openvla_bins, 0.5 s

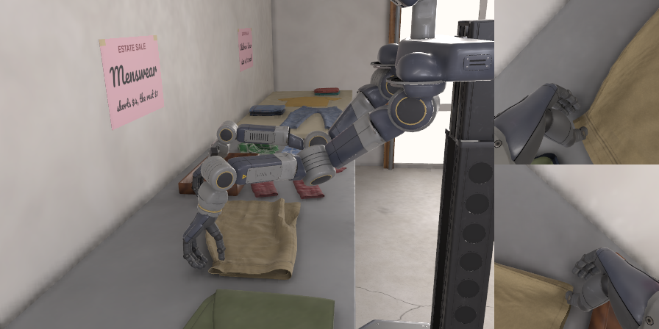R -135 106 1559, 20 94 26, -95 13 27, 35, tips 15 22 124, 21 72 125, 4 72 125, -12 73 122, -27 74 109. L -90 237 1132, 37 91 21, 90 -29 -32, 35, tips 15 -22 124, 21 -72 125, 4 -72 126, -12 -72 122, -28 -74 109. Base. Camera 1357, -5 -95 -30

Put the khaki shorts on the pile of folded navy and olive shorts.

119 119 125 133 114 153 93 128 128 128 128 128 128 128 128 128 128 128 128 128 128 128 115 121 131 135 125 157 94 128 128 128 128 128 128 128 128 128 128 128 128 128 128 128 128 128 128
